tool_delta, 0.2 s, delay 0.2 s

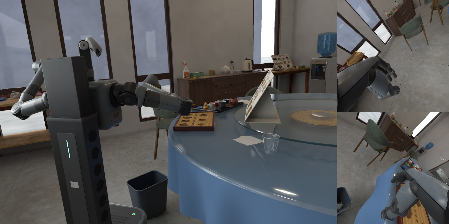R -62 346 1651, 10 100 -2, 50 -3 86, 80, tips 17 -1 124, 28 94 125, 6 95 125, -13 40 67. L -844 212 1776, 0 100 -1, -22 -1 -97, 22, tips 17 -28 123, 25 -66 125, 6 -66 124, -13 -40 67. Base. Camera 1212, -2 23 97, 100 7 0

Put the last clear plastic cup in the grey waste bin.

R401515461503508527499t500500500i501500500m500500500r500500500 L499500500500500500501t500500500i500500500m500500500r500500500 B500500500
